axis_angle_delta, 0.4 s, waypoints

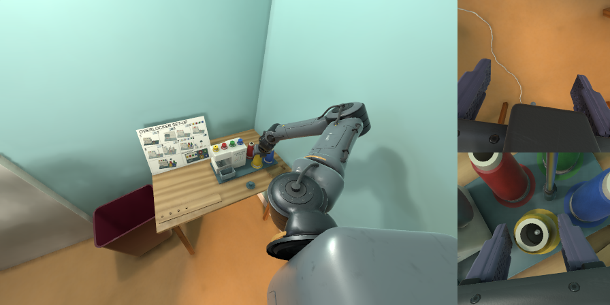R 21 -794 117, 6 -49 -87, -99 -12 0, 54. L 463 -7 9, 0 0 -100, 0 -100 0, 94. Base. Head -86 44. Camera 166 -82 802, 5 -72 -69, -100 -7 0

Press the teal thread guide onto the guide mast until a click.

right position: 0.9 3.3 4.3; rotation: 0.86 -0.14 -0.49 6.3; gripper: 3.6
left position: 0.0 0.0 0.0
base: 0.0 0.0 0.0
